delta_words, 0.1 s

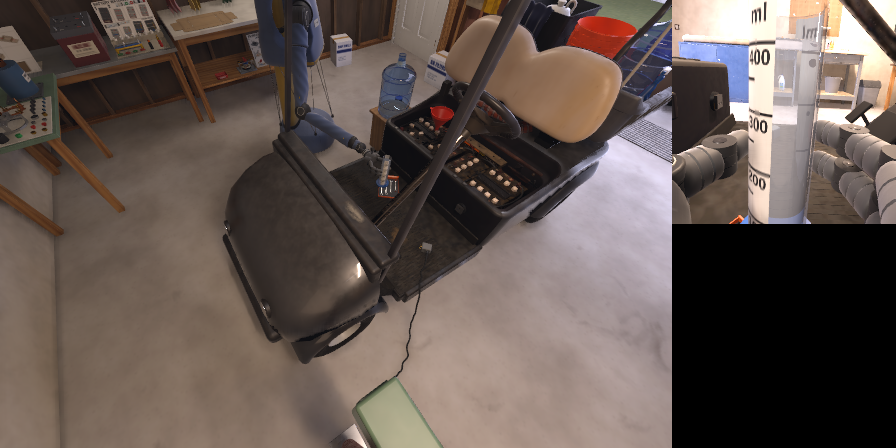R 315 1297 1378, 53 0 -85, -85 0 -53, 50, tips 0 -39 176, 15 34 178, -15 34 178. Base. Camera 1822, 0 81 59, 100 0 0

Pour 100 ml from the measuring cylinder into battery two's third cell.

R up 1 near 1 close 15t500527492i500476493m500476493 B491510501
